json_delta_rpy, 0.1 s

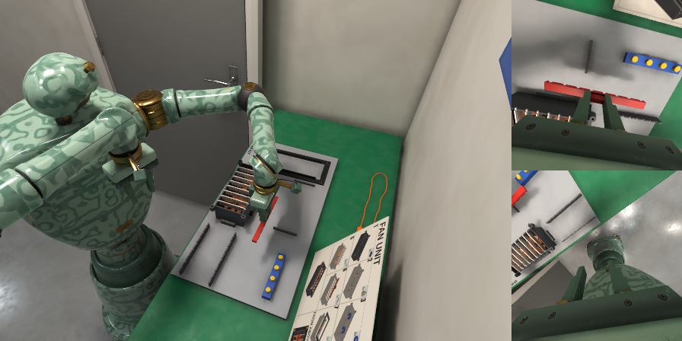R 312 30 293, 0 1 -100, -4 -100 -1, 40. L 509 281 117, 1 0 -100, 30 -95 1, 23. Camera 887 -198 918, -46 53 -71, 76 65 -1

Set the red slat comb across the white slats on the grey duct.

{"left": {"position": {"x": -21.3, "y": 8.4, "z": 0.2}, "grip": 0.00}}
